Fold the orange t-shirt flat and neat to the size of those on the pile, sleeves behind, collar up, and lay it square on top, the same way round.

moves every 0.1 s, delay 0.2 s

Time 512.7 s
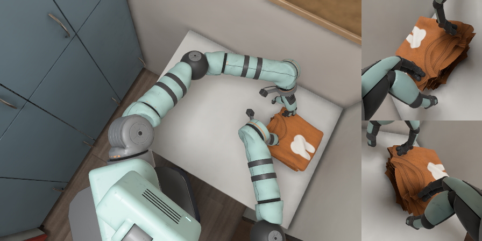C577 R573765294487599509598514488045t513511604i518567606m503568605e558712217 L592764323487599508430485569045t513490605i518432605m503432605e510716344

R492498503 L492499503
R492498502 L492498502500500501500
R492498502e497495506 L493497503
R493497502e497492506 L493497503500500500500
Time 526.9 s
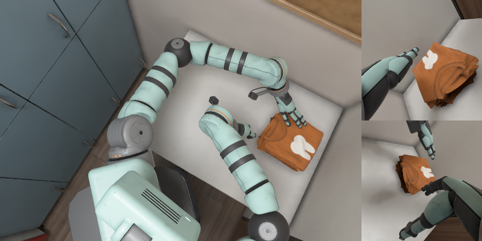C577 R544737294492600501599508493081t513491603i518588605m503588605e550679226 L585746317503600497424505564025t546413562i522379581m503371586e497711353

R496498498500499499500 L483488521503500503500
R496498497500499499500 L484489520502500503500
R497498497e501505501 L484490519502500503500
R497498498500499500500e502507500 L485492518502500503500
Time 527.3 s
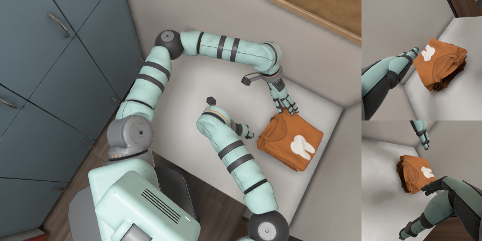C577 R543737294493600501600507494081t513491603i518588605m503588605e550678226 L577741327500600500424499565025t546413562i522379581m503371586e490705356

R497498498e501506501 L487493517502500503500
Re500503501 L488494515502500502500
R498498498500499499500 L489495512502500502500
R497498498 L491495510
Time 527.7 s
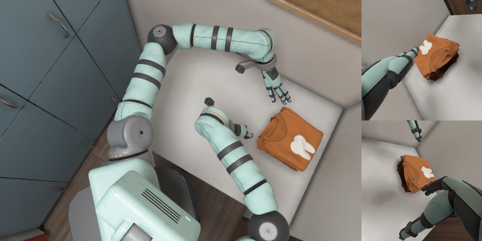C577 R542736293492600500600508495081t513491603i518588605m503588605e550680226 L571738335496600503424495565025t546413562i522379581m503371586e485702358

L495497504
hold
hold
hold
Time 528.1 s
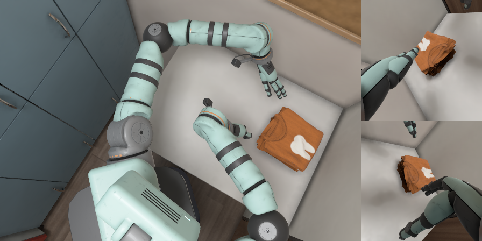C577 R542736293493600500600507496081t513491603i518588605m503588605e550679226 L569737338495600504424493565025t546413562i522379581m503371586e483701359

L499498499
hold
hold
hold
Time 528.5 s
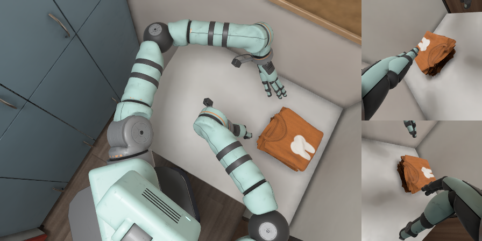C577 R542736293493600500600507496081t513491603i518588605m503588605e550679226 L569737338495600504424493565025t546413562i522379581m503371586e483701359

hold
hold
hold
hold
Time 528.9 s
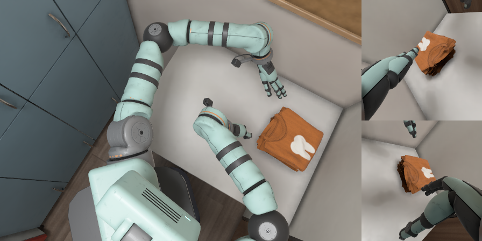C577 R542736293493600500600507496081t513491603i518588605m503588605e550679226 L569738339495600504424493565025t546413562i522379581m503371586e483701359

done
